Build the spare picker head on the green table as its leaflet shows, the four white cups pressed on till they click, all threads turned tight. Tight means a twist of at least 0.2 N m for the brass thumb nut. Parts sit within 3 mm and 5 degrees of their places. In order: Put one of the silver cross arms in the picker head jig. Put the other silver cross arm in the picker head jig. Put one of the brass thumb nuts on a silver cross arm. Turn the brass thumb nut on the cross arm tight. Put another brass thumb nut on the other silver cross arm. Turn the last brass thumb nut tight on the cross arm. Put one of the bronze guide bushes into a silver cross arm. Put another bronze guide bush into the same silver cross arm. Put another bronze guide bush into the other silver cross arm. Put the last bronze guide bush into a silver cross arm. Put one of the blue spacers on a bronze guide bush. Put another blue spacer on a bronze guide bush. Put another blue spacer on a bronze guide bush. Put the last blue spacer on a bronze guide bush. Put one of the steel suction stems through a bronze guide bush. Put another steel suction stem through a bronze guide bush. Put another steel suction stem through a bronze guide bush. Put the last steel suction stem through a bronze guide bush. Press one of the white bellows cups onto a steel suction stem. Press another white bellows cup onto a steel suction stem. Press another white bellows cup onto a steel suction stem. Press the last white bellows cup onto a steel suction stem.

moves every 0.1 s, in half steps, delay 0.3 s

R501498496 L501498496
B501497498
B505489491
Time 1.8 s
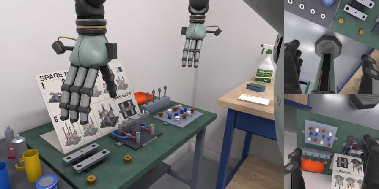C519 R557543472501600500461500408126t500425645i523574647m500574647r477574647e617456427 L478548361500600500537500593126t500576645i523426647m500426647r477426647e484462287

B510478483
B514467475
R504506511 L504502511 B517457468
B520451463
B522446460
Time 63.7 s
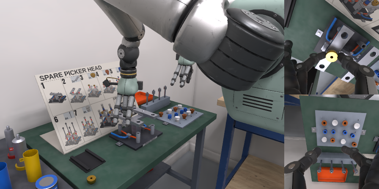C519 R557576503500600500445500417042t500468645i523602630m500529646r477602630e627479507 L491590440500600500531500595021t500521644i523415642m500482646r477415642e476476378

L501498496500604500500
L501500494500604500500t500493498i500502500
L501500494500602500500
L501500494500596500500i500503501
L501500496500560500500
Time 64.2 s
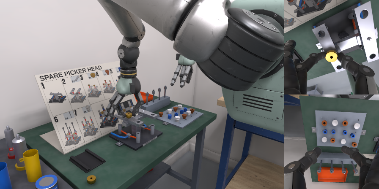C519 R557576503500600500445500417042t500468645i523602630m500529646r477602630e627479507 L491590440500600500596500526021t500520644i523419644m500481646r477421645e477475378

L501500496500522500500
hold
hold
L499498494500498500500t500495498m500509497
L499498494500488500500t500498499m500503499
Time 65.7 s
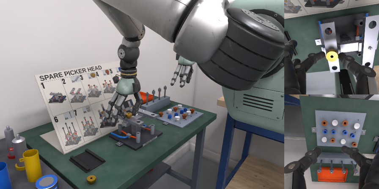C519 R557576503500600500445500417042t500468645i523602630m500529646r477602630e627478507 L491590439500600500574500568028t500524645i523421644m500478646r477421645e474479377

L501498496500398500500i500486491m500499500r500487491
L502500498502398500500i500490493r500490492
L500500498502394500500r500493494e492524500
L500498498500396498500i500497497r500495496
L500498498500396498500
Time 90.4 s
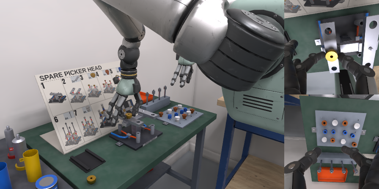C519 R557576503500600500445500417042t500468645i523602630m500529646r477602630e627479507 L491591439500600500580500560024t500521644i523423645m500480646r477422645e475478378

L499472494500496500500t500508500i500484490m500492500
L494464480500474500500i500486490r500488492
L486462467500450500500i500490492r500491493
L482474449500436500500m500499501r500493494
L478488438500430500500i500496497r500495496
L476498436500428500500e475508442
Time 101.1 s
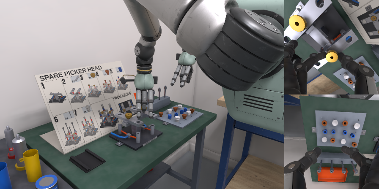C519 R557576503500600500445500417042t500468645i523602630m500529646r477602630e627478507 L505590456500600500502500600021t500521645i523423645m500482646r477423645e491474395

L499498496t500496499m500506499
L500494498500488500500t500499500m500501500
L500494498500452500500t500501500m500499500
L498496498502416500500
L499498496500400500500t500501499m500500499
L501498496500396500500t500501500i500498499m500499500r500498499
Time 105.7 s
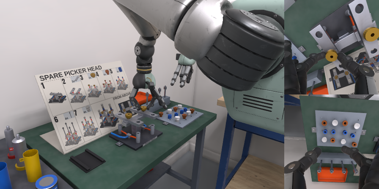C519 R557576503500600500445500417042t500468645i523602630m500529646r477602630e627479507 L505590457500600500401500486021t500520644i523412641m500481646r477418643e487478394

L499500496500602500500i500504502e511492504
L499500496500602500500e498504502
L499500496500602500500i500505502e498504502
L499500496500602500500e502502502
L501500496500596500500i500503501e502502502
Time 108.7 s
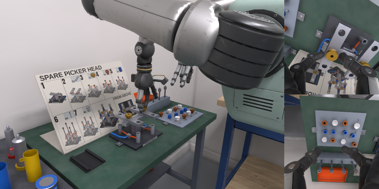C519 R557576503500600500445500417042t500468645i523602630m500529646r477602630e627478507 L505590457500600500466500406031t500525645i523398630m500477646r477399630e479492392

L498498498500402500500e502500502
L500498498500440498500
hold
L501498496500498500500
hold
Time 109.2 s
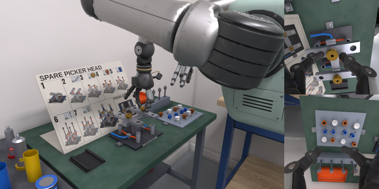C519 R557576503500600500445500417042t500468645i523602630m500529646r477602630e627479507 L505590456500600500558500418031t500525645i523397629m500476646r477398629e479492392

Lt500499500m500501500
L501500496500504500500t500495500m500504500
L501502496500506500500
Lm500504500
L500500498502510500500t500499499m500502499
L500498498502544500500t500496499i500504503m500507498r500503503
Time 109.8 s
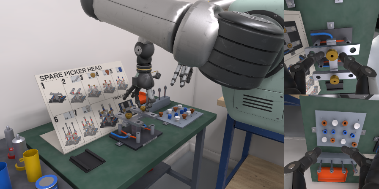C519 R557576503500600500445500417042t500468645i523602630m500529646r477602630e627479507 L505590456500600500565500424030t500525645i523397629m500477646r477398629e479493392

L500498498500582500500t500493497i500506505m500511496r500506505e511478504
L501500496500600500500i500506505r500506505
L501498496500606500500t500492498i500506505m500511497r500506505
L501498496500606502500i500506505r500506505e517472506
L501500496500604502500i500507505r500507505
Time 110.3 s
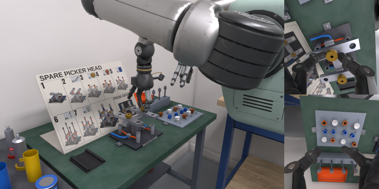C519 R557576503500600500445500417042t500468645i523602630m500529646r477602630e627479507 L505590456500600500536500407022t500521644i523400631m500481646r477400631e480490392

L499498496500602500500i500507504r500507505
L499500496500604500500i500507504r500505504e518474504
L501500496500604500500i500507504m500512496r500505503
L501500496500604500500i500507504r500502501
L499500496500606500500i500507504r500499499e525474507
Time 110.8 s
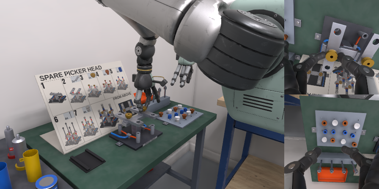C519 R557576503500600500445500417042t500468645i523602630m500529646r477602630e627478507 L505590456500600500441500419021t500520644i523410639m500481646r477410639e483483393

L499500496500602500500
L501500496500604502500i500504502
L499500496500606502500
L499500496500606500500e511492506
L499500496500604500500e498504502
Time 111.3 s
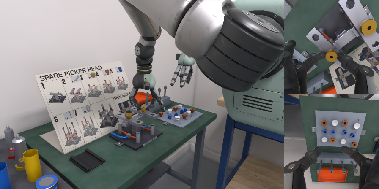C519 R557576503500600500445500417042t500468645i523602630m500529646r477602630e627479507 L505590456500600500400500494021t500520644i523419644m500481646r477417643e489476394

L499500496500604500500e499506504
L499500496500602500500e501504504
L498500498500606500500e499506504
L498500498500598500500
L499500496502562500500e504500503
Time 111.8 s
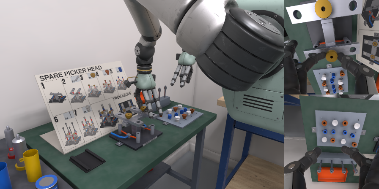C519 R557576503500600500445500417042t500468645i523602630m500529646r477602630e627479507 L505590456500600500440500580021t500520645i523422645m500482646r477416643e492473395

hold
L498500498500502500500
hold
hold
Lt500494498m500508497r500496498
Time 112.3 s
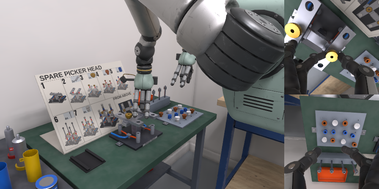C519 R557576503500600500445500417042t500468645i523602630m500529646r477602630e627479507 L505590456500600500512500599021t500521645i523422645m500482646r477416643e492473395

L498498498502488500500t500498499m500503499r500499499
L498498498502452500500t500501500m500499500r500501500
L498498498500416500500
L500498498500400500500t500501500
L502498498500398500500t500501500m500499500r500498500
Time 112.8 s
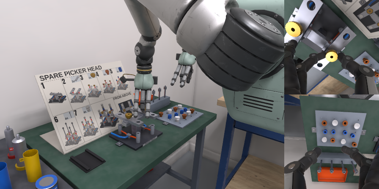C519 R557576503500600500445500417042t500468645i523602630m500529646r477602630e627479507 L505590456500600500504500600023t500521645i523422645m500481646r477415643e492473395

L502498498500396500500t500503500i500496498m500498500r500496498e482526498
L503498496500396500500m500498500
L501498496500398500500i500496498m500498500
L498498498500396500500i500490494r500493495
L498498498502396500500t500501500i500486492r500490493e486526499
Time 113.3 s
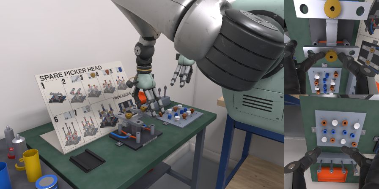C519 R557576503500600500445500417042t500468645i523602630m500529646r477602630e627479507 L505590456500600500421500561028t500524645i523420644m500478646r477414642e486480394

L501498496502396500500i500487491r500490493
L501498496500396500500i500488491r500491493
L500498498500396498500i500495496
L500500498500396498500i500492493r500496496e494520501
L501500496500396500500r500497497e504498503
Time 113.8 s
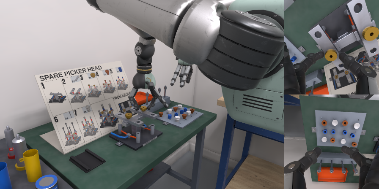C519 R557576503500600500445500417042t500468645i523602630m500529646r477602630e627479507 L505590456500600500405500469031t500525645i523405635m500476646r477403634e481487393

L501498496500396500500i500496496
L501498496500398500500i500497497r500496496e502500502
L498500498500396500500i500497497
L500496498502394500500i500497498e496514501
L501498496502396498500e494514499
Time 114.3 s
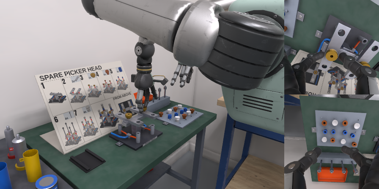C519 R557576503500600500445500417042t500468645i523602630m500529646r477602630e627479507 L505590456500600500474500403031t500525645i523400631m500476646r477401632e479492392

L501498496500404498500e502502502
L501500496500440500500
hold
hold
hold
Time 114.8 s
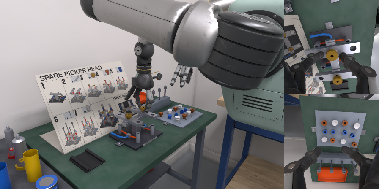C519 R557576503500600500445500417042t500468645i523602630m500529646r477602630e627479507 L505590456500600500561500421031t500525645i523398630m500476646r477401632e478493392

L500498498500504500500t500498500m500501500r500497497
L500498498500506500500t500495500m500504500
hold
L501498496500510500500t500496500m500504500
L501498496500544500500t500498499m500502499e507486504
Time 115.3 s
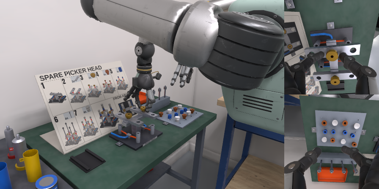C519 R557576503500600500445500417042t500468645i523602630m500529646r477602630e627479507 L505590457500600500563500422030t500525645i523398629m500477646r477401632e479493392

L500500498500582500500t500495498i500504503m500506498r500498499
L500500498500600500500t500493497i500506505m500511496r500502502
L500498498500604500500i500506505r500505504e514474503
L500498498500604500500t500492498i500506505m500511497r500506505
L501498496500602500500i500506505r500507505
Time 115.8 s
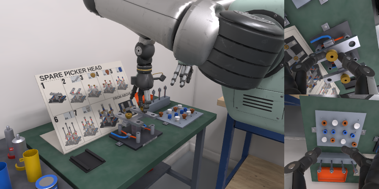C519 R557576503500600500445500417042t500468645i523602630m500529646r477602630e627478507 L505590456500600500524500403023t500522645i523400631m500481646r477401632e480490393

L499498496500604500500i500507505m500510497e518472504
L499500496500604500500i500507504r500504503
L500500498500604500500i500506504r500505503
L500498498500606500500i500507504m500511496e521474506
L498500498500604500500i500507504r500502501
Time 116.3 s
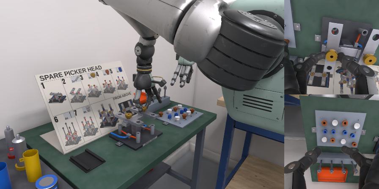C519 R557576503500600500445500417042t500468645i523602630m500529646r477602630e627479507 L505590456500600500440500420021t500521645i523408638m500481646r477409639e484483393

L499500496500602500500i500504502r500503501
L499500496502602500500i500503501r500503502e527472506
L499500496502606500500i500503501r500504502e521482506
L500498498500604502500e509496506
L498500498500604500500i500503501e499506504
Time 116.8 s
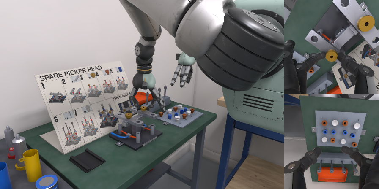C519 R557576503500600500445500417042t500468645i523602630m500529646r477602630e627478507 L505590456500600500401500515021t500520645i523418643m500481646r477415642e489476394

L499500496500602500500r500502501e502502502
L499500496500604500500e502502502
L500500498500602500500e499504504
L500500498500596500500e501502504
L499500496502560500500
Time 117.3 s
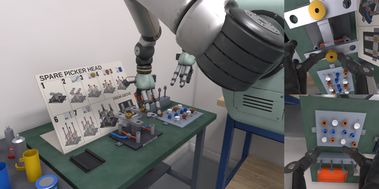C519 R557576503500600500445500417042t500468645i523602630m500529646r477602630e627479507 L505590456500600500458500591021t500520645i523422645m500481646r477419644e492473395

L499500496502522500500
hold
hold
L498498498500496500500t500494498m500508498r500501500
L498496498500488500500t500498499m500503499
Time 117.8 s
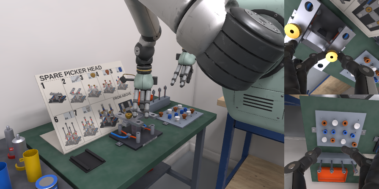C519 R557576503500600500445500417042t500468645i523602630m500529646r477602630e627478507 L505590456500600500513500599021t500520645i523422645m500481646r477419644e492472395

L498498498500454500500t500501500m500499500r500499500
L498498498500416500500r500499500
L500498498500398500500t500501500
L503498496500394500500t500501500m500499500
L502498498500394500500t500503500m500498500e482528498
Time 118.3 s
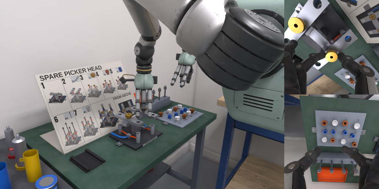C519 R557576503500600500445500417042t500468645i523602630m500529646r477602630e627478507 L505590456500600500497500600023t500521645i523422645m500480646r477420644e491474395

L502498498500396500500
L500498498500396500500
L501498496500398500500i500492496r500493496
L499498496500398500500t500501500i500486493r500488493e486526499
L501498496500396500500i500486492m500499500r500487492
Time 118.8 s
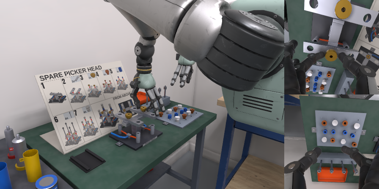C519 R557576503500600500445500417042t500468645i523602630m500529646r477602630e627479507 L505590457500600500410500544029t500524645i523422645m500477646r477419644e485481393

L500498498500398500500t500501500i500487491r500489492
L500500498500398500500i500488491r500492494e490526500
L501500496500394500500r500492494
L501498496500396500500i500494496r500494495e500506502
L500498498502396500500e502500502
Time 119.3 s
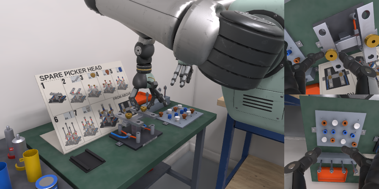C519 R557576503500600500445500417042t500468645i523602630m500529646r477602630e627479507 L505590456500600500413500450031t500525645i523406635m500477646r477405635e480489393

L501498496502398500500i500499499e504496503
L501498496500396500500e502502502
L500498498500394500500i500498498
L502500498500396498500e492524500
L501498496502404498500e498504500
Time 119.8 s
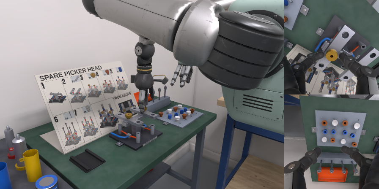C519 R557576503500600500445500417042t500468645i523602630m500529646r477602630e627479507 L505590456500600500483500401031t500525645i523399630m500476646r477398630e479491392

L499498496500442500500
L501498496500480500500
hold
hold
L499500496500504500500t500498500i500498498m500501500
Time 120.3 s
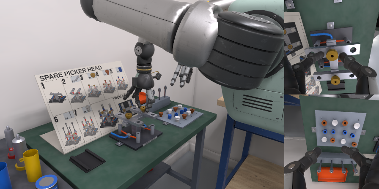C519 R557576503500600500445500417042t500468645i523602630m500529646r477602630e627479507 L505590456500600500564500423031t500525645i523399631m500476646r477398630e479493392

L499502496500506500500t500495500m500504500
L501502496500506500500e504494503
L501500496500510500500t500495500m500504500
L500498498500544500500t500498500m500502500
L500498498500582500500t500496498i500499499m500507498r500501501
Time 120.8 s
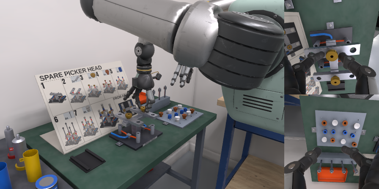C519 R557576503500600500445500417042t500468645i523602630m500529646r477602630e627479507 L505591456500600500562500422027t500523645i523400631m500478646r477398630e478493392

L500498498502600500500t500493497i500503502m500511496r500505504e513478505
L500498498502604500500t500492497i500506505m500511496r500508507
L501498496500602500500t500491497i500506505m500512496e517472506
L501498496500604500500i500504503r500506505
L499498496500604502500i500504503r500506505
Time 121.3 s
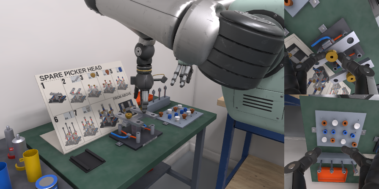C519 R557576503500600500445500417042t500468645i523602630m500529646r477602630e627479507 L505591456500600500514500401022t500521645i523402633m500481646r477399631e480489393

L499498496500604502500e519474506
L501498496500604500500
L501498496500604500500r500503502e521476506
L499498496500604500500
L499498496500602500500e527474508
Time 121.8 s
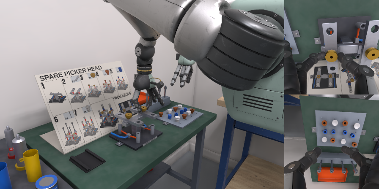C519 R557576503500600500445500417042t500468645i523602630m500529646r477602630e627478507 L505591456500600500420500441021t500520644i523410639m500481646r477410639e485482394

L499498496500602500500
L499498496500604502500e513490507
L499500496500604500500
L498500498500604500500e502502502
L499498496500604500500e498506502
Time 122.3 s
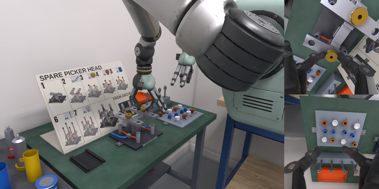C519 R557576503500600500445500417042t500468645i523602630m500529646r477602630e627479507 L505591456500600500406500534021t500520644i523410640m500481646r477412641e491474395

L499498496500602500500e502502502
L498500498500604500500e500504502
L498500498502598502500
L499498496502560500500
L499498496500520500500
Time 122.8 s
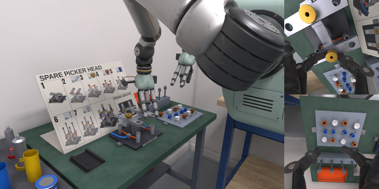C519 R557576503500600500445500417042t500468645i523602630m500529646r477602630e627478507 L505591456501600500466501594021t500520644i523410640m500481646r477412641e492474395

hold
hold
L498498498502496500500t500494498i500501500m500509497
L498496498502488500500t500498499i500501500m500503499
L498496498500452500500t500501500i500499500m500499500
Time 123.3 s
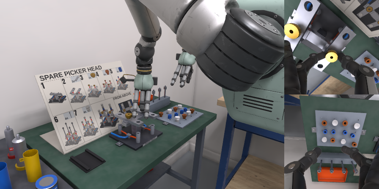C519 R557576503500600500445500417042t500468645i523602630m500529646r477602630e627479507 L505591456500600500513500599021t500520644i523410640m500481646r477412641e493473395

L500498498500414500500i500501501
L501498496500396500500t500501500m500499500
L501498496500394500500t500501500i500500501
L500498498500396500500t500503500i500499499m500498500
L502498498502396500500t500502500e482528498
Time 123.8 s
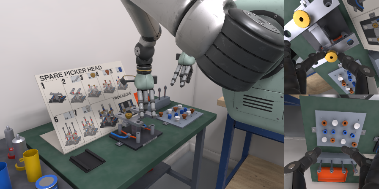C519 R557576503500600500445500417042t500468645i523602630m500529646r477602630e627479507 L505590456500600500469500595025t500522645i523411640m500479646r477412641e490475394

L500498498502398500500
L501498496500396500500i500495497r500498499
L501498496500394498500t500501500i500489492m500499500r500492494e485528501
L501500496500396498500r500493495
L501498496500396500500t500501500i500494496
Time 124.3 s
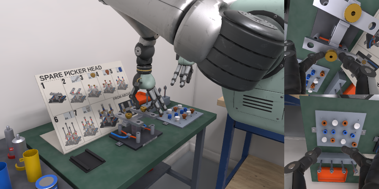C519 R557576503500600500445500417042t500468645i523602630m500529646r477602630e627479507 L505590456500600500407500536029t500524645i523415642m500477646r477412641e484483393

L501498496500398500500i500489492r500490492
L500498498500396500500t500501500i500491493e492524500
L501500496500396500500i500493494r500493494e502504502
L500498498500396500500r500496496e502502502
L500498498500396500500i500497497e502502502
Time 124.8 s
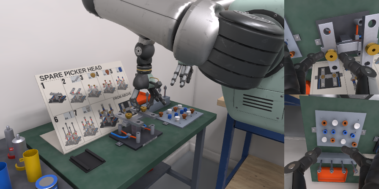C519 R557576503500600500445500417042t500468645i523602630m500529646r477602630e627478507 L505590456500600500425500434031t500525645i523404635m500477646r477403634e479491392

L501498496502396500500i500496497r500497497e502500502
L501498496502396500500
L500498498500396498500
L499500496500404498500i500499499e496516501
L499498496500440500500
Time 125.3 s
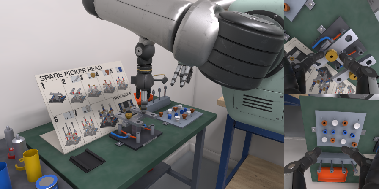C519 R557576503500600500445500417042t500468645i523602630m500529646r477602630e627479507 L505590456499600500513500401031t500526645i523399631m500477646r477401632e479491393

Lr500496496
hold
hold
L500500498502504500500t500499500m500501500r500497497
L500500498502506500500t500496500m500504500
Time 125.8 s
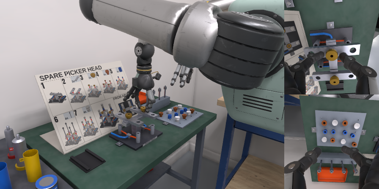C519 R557576503500600500445500417042t500468645i523602630m500529646r477602630e627479507 L505590456500600500564500423031t500526645i523397629m500477646r477400632e478495392

L500500498500504500500
L500498498500510500500t500496500m500504500
L501498496500544500500t500499500r500497497e507486504
L501498496500582500500t500496499i500503502m500506498r500498498
L501498496500600500500t500493498i500506505m500511496r500501501
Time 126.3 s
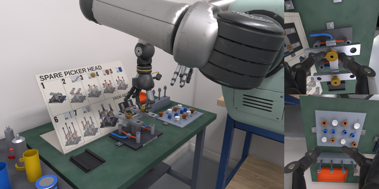C519 R557576503500600500445500417042t500468645i523602630m500529646r477602630e627479507 L505591456500600500561500421025t500523645i523397629m500480646r477401632e478495392

L501500496500602500500t500492498i500506505m500512496r500504503e513476505
L501500496500602500500t500492498i500506505m500513496r500506504
L501498496500604502500i500506505r500506504
L499498496500606502500i500507505r500507504e517474506
L498500498500606500500i500507504r500507504
